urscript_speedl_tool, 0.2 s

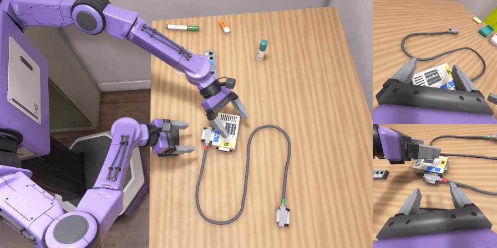R -59 866 325, 75 64 17, 22 0 -98, 72. L 94 866 367, 53 56 -64, -69 -14 -71, 88. Camera 940, -6 92 39, 100 7 0

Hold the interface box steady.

speedl(in_tool([0.000, 0.000, 0.000, 0.00, 0.00, 0.00]), a=5) # right
rq_move(60) # right
speedl(in_tool([-0.037, -0.009, 0.051, 0.00, 0.00, 0.00]), a=5) # left
rq_move(16) # left
